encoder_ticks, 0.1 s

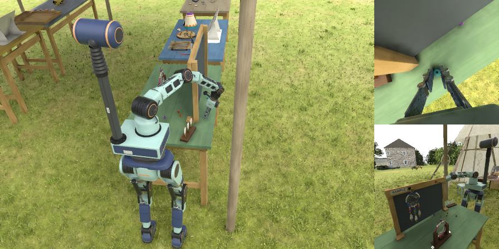R joints 20 83 -25 52 53 62 50, 610 -241 26, 11 32 -94, 95 -30 1, 21. Torso joints 420. Base. Camera -1168 -524 1360, 76 19 -62, 20 -98 -5
2278,2990,1767,2641,2648,2748,2621,21,420,0,0,2048

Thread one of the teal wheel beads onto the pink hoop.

2278,2990,1767,2641,2648,2748,2621,15,420,0,0,2048
